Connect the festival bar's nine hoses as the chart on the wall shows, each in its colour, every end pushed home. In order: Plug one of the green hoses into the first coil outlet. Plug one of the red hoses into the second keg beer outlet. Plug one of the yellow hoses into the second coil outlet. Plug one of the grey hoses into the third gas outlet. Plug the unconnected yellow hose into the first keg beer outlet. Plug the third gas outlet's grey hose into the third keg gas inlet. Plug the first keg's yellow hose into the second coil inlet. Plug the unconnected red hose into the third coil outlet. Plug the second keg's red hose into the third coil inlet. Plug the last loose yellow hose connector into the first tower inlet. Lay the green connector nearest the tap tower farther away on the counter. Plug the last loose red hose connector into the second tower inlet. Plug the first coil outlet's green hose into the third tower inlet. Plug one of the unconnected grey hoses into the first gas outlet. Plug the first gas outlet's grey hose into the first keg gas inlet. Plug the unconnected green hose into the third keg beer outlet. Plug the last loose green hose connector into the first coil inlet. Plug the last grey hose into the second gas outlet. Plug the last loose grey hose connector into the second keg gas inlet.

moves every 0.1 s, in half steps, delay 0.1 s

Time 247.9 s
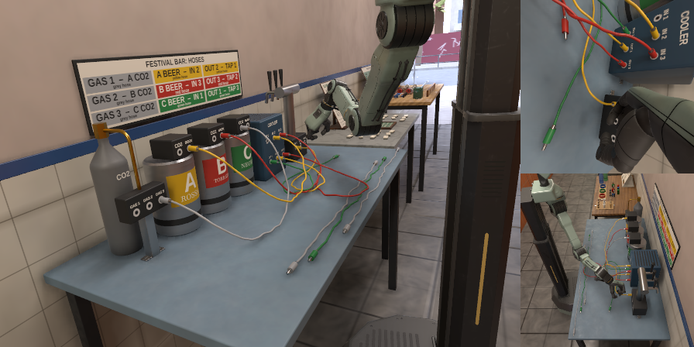C518 R564598678516577562406531485008t522537629i524576631m508552589r487548580e588564568

R548514505493544517500
R544516503494544516500
R541516503499546516500
R536520502502548516500
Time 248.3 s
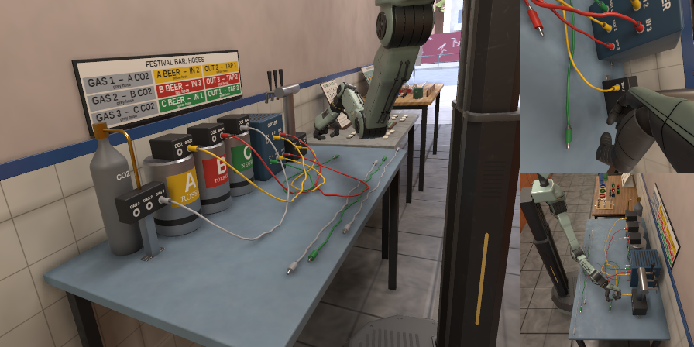C518 R575602678524583550403518516008t522537629i524576631m508552589r487548580e593566566

R531520502503546515500
R527522500503546515500
R522524499505546514500
R512522499507540513500
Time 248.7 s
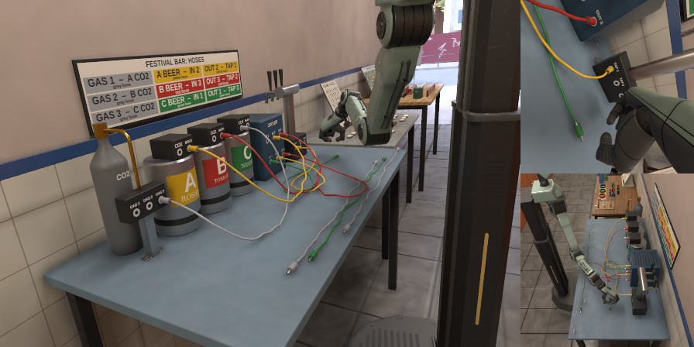C518 R582607678530586542414506550008t522537629i524576631m508552589r487548580e594571560

R504520499507532510500
R500520500506522508500
R496520498503514505500
R497516500503508500500
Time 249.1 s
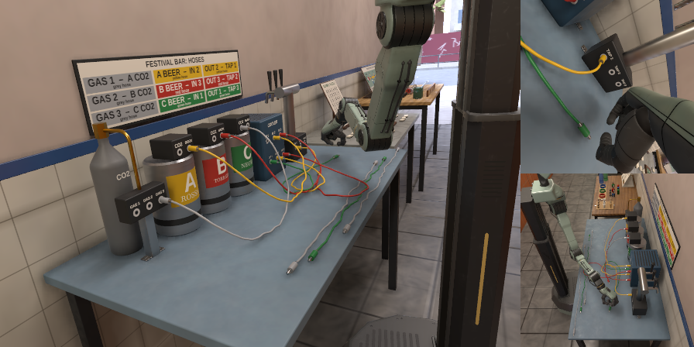C518 R583612678532587538427497568008t522537629i524576631m508552589r487548580e593575555

R497514500
hold
hold
R500500500
